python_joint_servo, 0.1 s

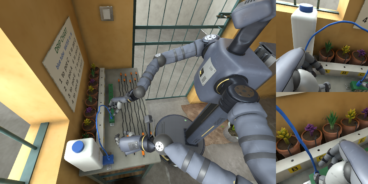R joints 66 -5 -88 69 17 -63 127, 623 197 77, 26 58 -77, 91 -41 0, 7, tips 15 31 124, 15 63 125, 7 44 73, -10 40 62, -21 39 58. L joints 81 91 -99 121 37 -28 113, 521 356 169, 42 -58 -70, -82 -58 -1, 9, tips 15 -30 124, 16 -64 125, 6 -44 74, -10 -41 66, -22 -39 59. Torso joints 661. Base. Camera 445 585 751, 5 -66 -75, -99 -14 6
right.servo_j([1.159, -0.089, -1.533, 1.196, 0.301, -1.091, 2.215])
right.gripper.move(0.007)
right.move_thumb(0.015, 0.031, 0.124)
right.move_index(0.015, 0.063, 0.125)
right.move_middle(0.007, 0.044, 0.073)
right.move_ring(-0.010, 0.040, 0.062)
right.move_little(-0.021, 0.039, 0.058)
left.servo_j([1.422, 1.590, -1.724, 2.117, 0.644, -0.496, 1.967])
left.gripper.move(0.009)
left.move_thumb(0.015, -0.030, 0.124)
left.move_index(0.016, -0.064, 0.125)
left.move_middle(0.006, -0.044, 0.074)
left.move_ring(-0.010, -0.041, 0.066)
left.move_little(-0.022, -0.039, 0.059)
torso.move(0.661)
base.move(0.000, 0.000, 0.000)

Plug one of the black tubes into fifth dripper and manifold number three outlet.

right.servo_j([1.206, -0.013, -1.512, 1.344, 0.354, -1.178, 2.198])
right.gripper.move(0.010)
right.move_thumb(0.015, 0.030, 0.124)
right.move_index(0.015, 0.064, 0.125)
right.move_middle(0.007, 0.043, 0.074)
right.move_ring(-0.010, 0.040, 0.064)
right.move_little(-0.021, 0.039, 0.060)
left.servo_j([1.433, 1.579, -1.699, 2.129, 0.729, -0.614, 1.809])
left.move_middle(0.006, -0.043, 0.074)
left.move_ring(-0.010, -0.041, 0.065)
left.move_little(-0.021, -0.039, 0.059)
torso.move(0.660)
